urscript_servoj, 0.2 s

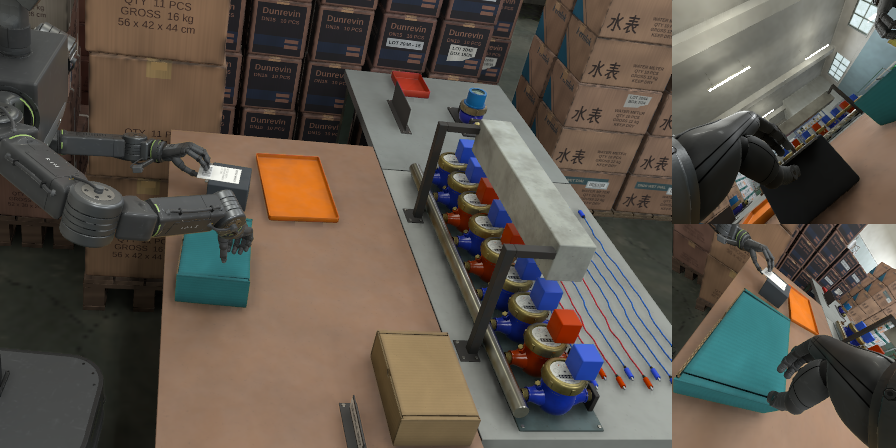R joints 88 49 -104 91 114 -45 -44, 537 -159 985, 0 0 -100, 29 96 0, 26, tips 13 20 104, 18 59 105, 4 59 105, -11 59 102, -23 61 92. L joints -25 12 18 109 124 -28 -105, 443 293 917, 82 -22 -53, -51 14 -85, 22, tips 13 -23 104, 18 -57 106, 3 -57 106, -10 -57 102, -23 -59 92. Torso joints 792. Base. Camera 526 -1578 2053, 14 82 -55, 98 -5 18
servoj([1.5411, 0.8570, -1.8079, 1.5935, 1.9899, -0.7849, -0.7653]) # right
rq_move(172) # right
set_thumb([0.013, 0.020, 0.104]) # right
set_index([0.018, 0.059, 0.105]) # right
set_middle([0.004, 0.059, 0.105]) # right
set_ring([-0.011, 0.059, 0.102]) # right
set_little([-0.023, 0.061, 0.092]) # right
servoj([-0.4360, 0.2175, 0.3112, 1.8940, 2.1621, -0.4939, -1.8311]) # left
rq_move(186) # left
set_thumb([0.013, -0.023, 0.104]) # left
set_index([0.018, -0.057, 0.106]) # left
set_middle([0.003, -0.057, 0.106]) # left
set_ring([-0.010, -0.057, 0.102]) # left
set_little([-0.023, -0.059, 0.092]) # left
set_torso([0.792])
set_base([0.000, 0.000, 0.0000])

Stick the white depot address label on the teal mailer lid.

servoj([1.5413, 0.8571, -1.8086, 1.5944, 1.9884, -0.7839, -0.7634]) # right
rq_move(171) # right
set_middle([0.004, 0.058, 0.105]) # right
set_little([-0.023, 0.060, 0.092]) # right
rq_move(215) # left
set_thumb([0.013, -0.027, 0.104]) # left
set_index([0.018, -0.050, 0.105]) # left
set_middle([0.003, -0.051, 0.105]) # left
set_ring([-0.010, -0.052, 0.102]) # left
set_little([-0.023, -0.054, 0.092]) # left
set_base([0.000, 0.000, 0.0001])
